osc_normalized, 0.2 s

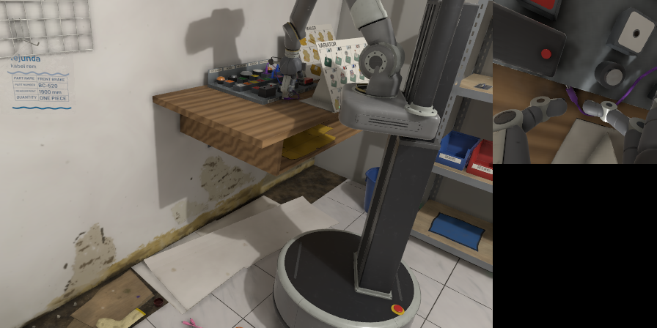R 380 -352 887, -2 -13 -99, -15 -98 13, 23, tips 0 -24 158, 30 124 157, 0 22 160, -30 125 157. Base. Camera 218 1287 1351, 18 -87 -45, -97 -23 7

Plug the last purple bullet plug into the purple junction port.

[-0.002, 0.003, -0.102, 0.000, 0.000, 0.000, 0.70, 0.000, 0.000, 0.000, 0.000, 0.000, 0.000, 0.000, 0.000, 0.000, 0.000, 0.000, 0.000, 0.000, 0.000, 0.000]
